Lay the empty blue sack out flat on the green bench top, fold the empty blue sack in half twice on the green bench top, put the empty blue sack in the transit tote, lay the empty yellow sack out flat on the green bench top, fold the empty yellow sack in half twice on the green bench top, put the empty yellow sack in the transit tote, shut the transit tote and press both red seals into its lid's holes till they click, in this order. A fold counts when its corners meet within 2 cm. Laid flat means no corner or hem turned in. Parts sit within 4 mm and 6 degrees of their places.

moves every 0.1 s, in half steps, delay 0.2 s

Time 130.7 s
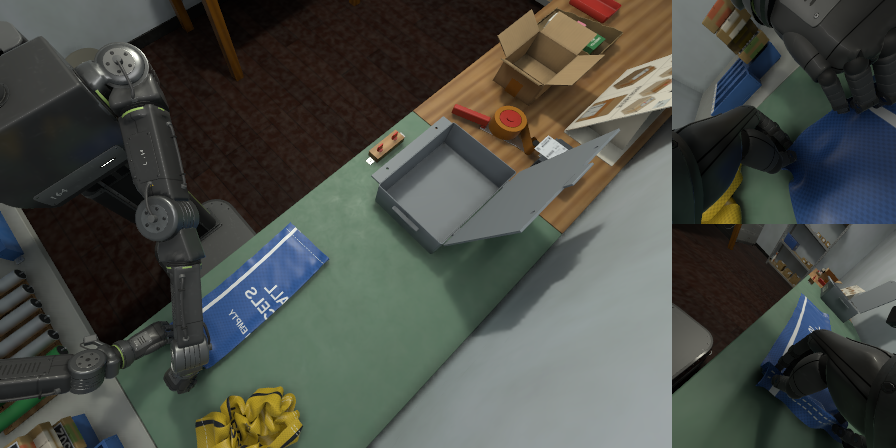C570 R378732256505600506574492566001t514533603i518548605m503546605r489543602l476544592e300648238 L398732233505600505575493566000t514467604i517454605m503454605r490460602l476458592e407657313

hold
hold
hold
hold
R503498506
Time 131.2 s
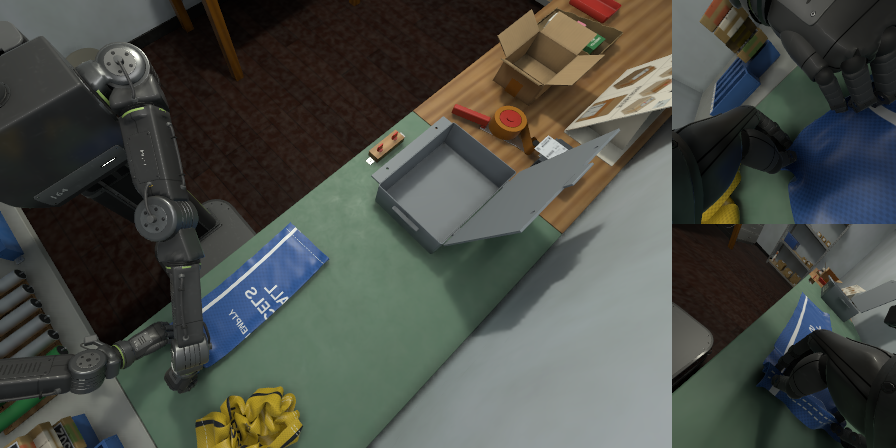C570 R378732256505600505574493566001t514533603i518548605m503546605r489543602l476544592e300648238 L398732233506600504575493566000t514467604i517454605m503454605r490460602l476458592e406658313

R503496506 L502496507
hold
hold
hold
L499496507501500501500
R499498501t499501499i499500499m500504500r500504500l499505501 L499494507t499498499i500500499m500498500r499494501l499495501
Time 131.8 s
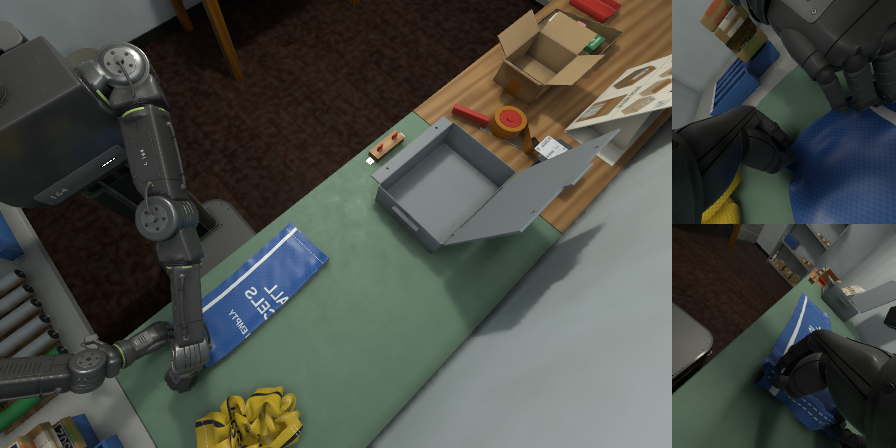C570 R379732256505600505575493566001t514533603i518548605m503546605r489543602l476544592e300648238 L398732233506600504575493566000t514467604i517454605m503454605r490460602l476458592e407658313

R499496501t499490501i500510500m500512501r500510500l499514501 L497494506t499510501i500490501m500488501r499485502l499485501
Rt499482501i500515500m500517501r500519500l500521500 Lt499518501i500483500m500484500r499476501l500478500e509500503
R499494501t499482501i500516500m500515500r501515500e503492497 L497494506t499519501i500484500m501488500r500482500e511500505
R497494500497500500500t500489500i500509500e503490497 L499490504t500512500m500491500r501491499e513498504
R494482497m500503500r500506500l501504499 L494480500499498501500t500505500m500495500r501495499l501495499e518492504
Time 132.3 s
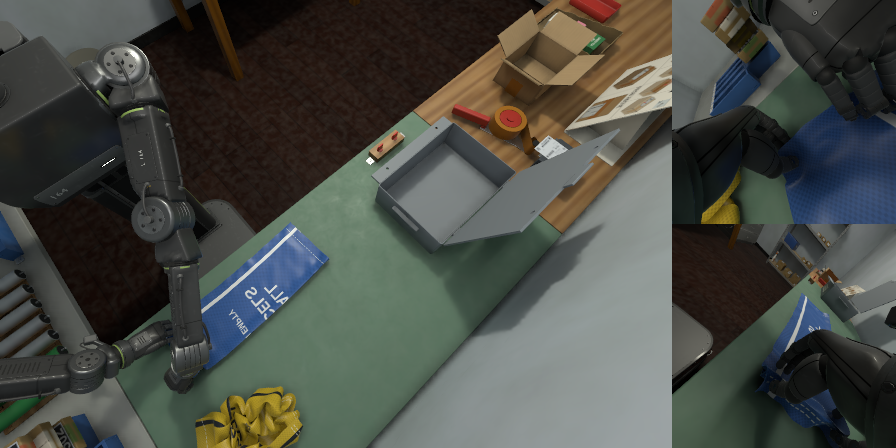C570 R378732256505600505574492566024t513522604i518558605m503559605r489556603l475560593e300648238 L398732233505600505575493566023t513478605i517442606m503442605r489442604l475441593e405658312

R491468494496500504500 L490466499497498503500i500498500e537486508
R496440499494500506500 L499440507494500506500e588476524
R504414507492500509500 L513412518492500509500e621470542
R510412510493510510500 L533406535492490509500e640464563
R513428507496526507500 L549420553493476507500e637458571
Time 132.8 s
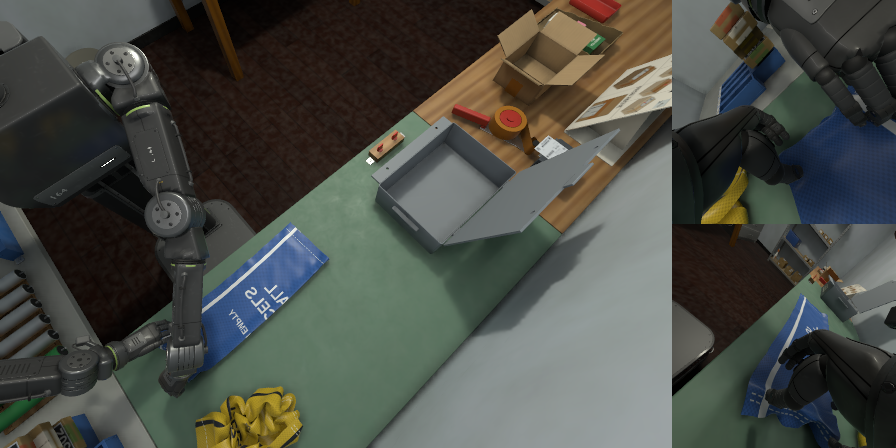C570 R377727255504600503575495566037t513514604i518564605m503564605r489565603l477567591e299644237 L397728233504600504574494566038t513486605i517435605m503435605r490435602l477434591e412656314

R508454500499540504500 L561444570496462504500
R506472494499548501500 L568464582499452501500
R506480491500550500500e484484502 L572474586500448503500
R506484491500550500500e482490502 L577480591500448503500
R507486490501552499500 L578482592500448503500
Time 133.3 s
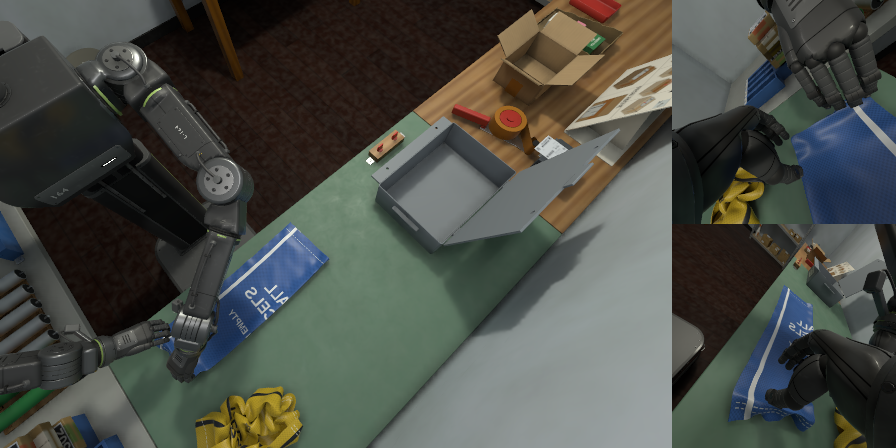C570 R379714254500600500587500550037t513514604i518564605m503564605r489565603l477567591e297633236 L408713243501600500560499580039t513486605i517435605m503435605r490435602l477434591e439647327

R505486489500552500500 L578482592501448501500
R504488490500552500500 L575484592501448501500
R504490493500552500500 L572486592501448501500
R503494494500552500500 L572492595501448501500
R504496496499554499500 L573496601501448501500
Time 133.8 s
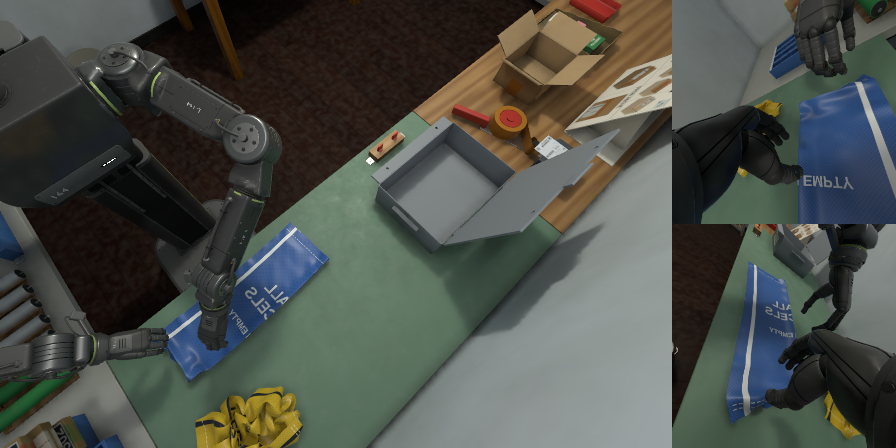C570 R380712252500600500598500520037t513514604i518564605m503564605r489565603l477567591e294632237 L422710258500600500531500595039t513486605i517435605m503435605r490435602l477434591e455635343

R504502499499552499500 L571504610501448501500
R504506501499554499500 L569510619501448499500e528516621
R501512504500552497500 L566518625501448499500e519518621
R500514508501552499500 L563522630501448499500e509520620
R499518510500552500500 L562526632501448499500e502520624
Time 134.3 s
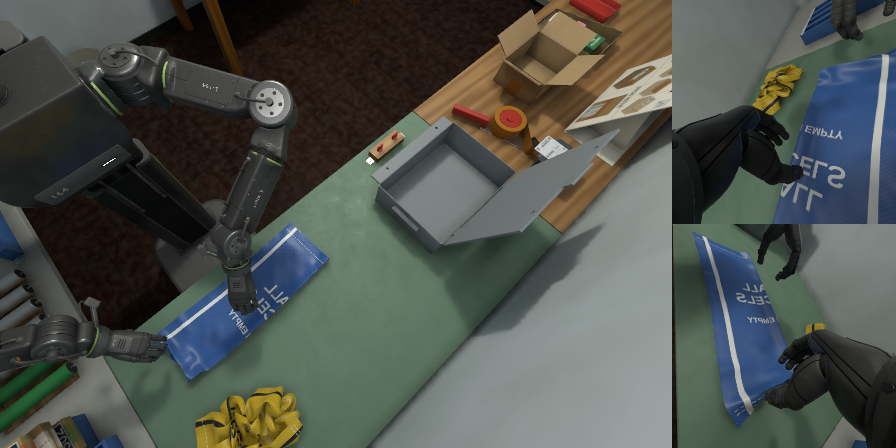C570 R381712251499600500598500481037t513514604i518564605m503564605r489565603l477567591e291639238 L438710280500600500493500600039t513486605i517435605m503435605r490435602l477434591e463637366

R499518510500552500500 L560526633503446500500e495514620
R500520511500552500500 L560526633503446500500
R500518508499552499500 L560526633501446501500
R499520510499552499500e541530501 L560528633501448499500
R499518510499552499500e544526501 L560528633501448499500
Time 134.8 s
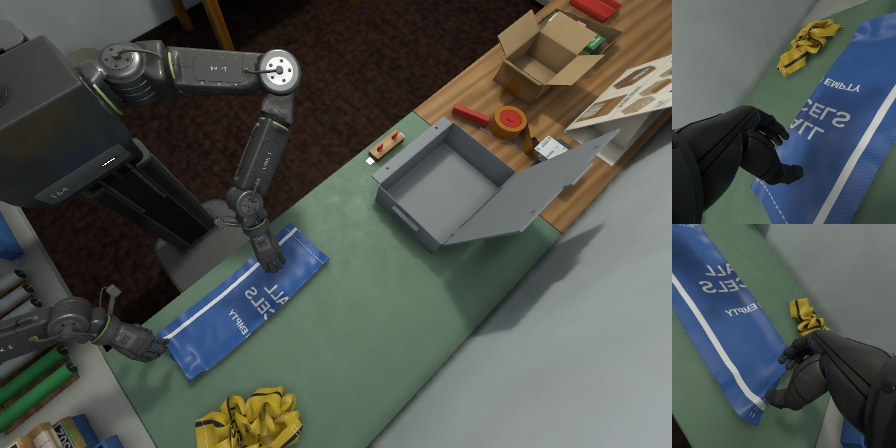C570 R381716253500600501585500448037t513514604i518564605m503564605r489565603l477567591e293646239 L450714305500600500458500591039t513486605i517435605m503435605r490435602l477434591e464640390

R499516510500542500500 L549522608501458499500
L530512567
R499504501499512501500
hold
hold
